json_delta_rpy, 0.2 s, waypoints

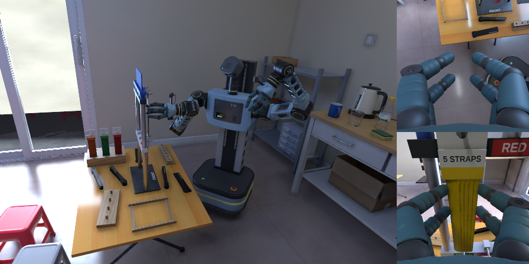R 627 -251 903, 70 -71 0, -71 -70 0, 36, tips 18 -26 130, 19 26 130, -19 26 131, -19 -26 131. L 488 224 972, 33 -44 -84, -80 -60 0, 22, tips 19 19 131, 19 -19 131, -19 -20 131, -19 19 130. Base. Camera 1554 427 1303, -84 -36 -40, -42 90 6

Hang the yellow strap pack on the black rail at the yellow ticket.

{"right": {"position": {"x": -0.3, "y": 0.4, "z": 0.2}, "grip": 0.40, "thumb": {"thumb_x": 0.0, "thumb_y": -4.5, "thumb_z": 0.0}, "index": {"index_x": 0.0, "index_y": 4.3, "index_z": 0.0}, "middle": {"middle_x": 0.0, "middle_y": 4.4, "middle_z": 0.0}, "ring": {"ring_x": 0.0, "ring_y": -4.5, "ring_z": 0.0}}, "left": {"position": {"x": 0.1, "y": -1.1, "z": 0.1}, "grip": 0.21, "thumb": {"thumb_x": 0.0, "thumb_y": 0.3, "thumb_z": -0.2}, "index": {"index_x": 0.0, "index_y": -0.8, "index_z": 0.3}, "middle": {"middle_x": 0.0, "middle_y": 0.1, "middle_z": 0.0}, "ring": {"ring_x": 0.0, "ring_y": 0.1, "ring_z": 0.0}}, "base": {"forward": 0.4, "left": 0.4, "turn_left": -0.1}}
